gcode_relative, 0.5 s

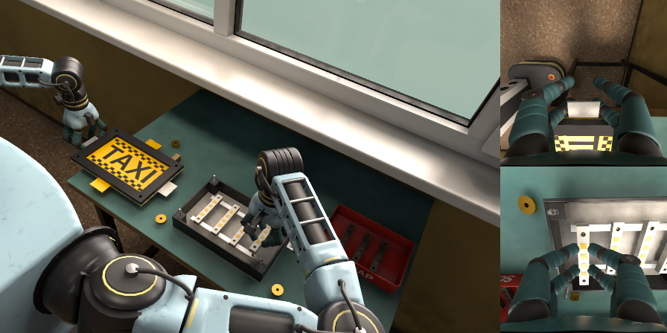R 413 -258 57, 0 0 -100, 0 100 0, 9, tips 19 -13 129, 19 13 130, -19 13 130, -19 -12 130. L 395 317 14, 0 0 -100, 100 2 0, 25, tips 19 20 131, 19 -20 131, -19 -20 131, -19 21 131. Base. Camera -11 -420 731, 62 32 -72, 55 -83 10

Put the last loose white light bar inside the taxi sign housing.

T1 G91 G1 X-0.5 Y1.2 Z-13.3 A0.0 B0.0 C0.0 S0.0
T2 G91 G1 X0.0 Y0.0 Z0.0 A0.0 B0.0 C0.0 S25.1
T2 M100 (middle) 0.0 -0.6 1.5
T2 M100 (ring) 0.0 0.0 1.2
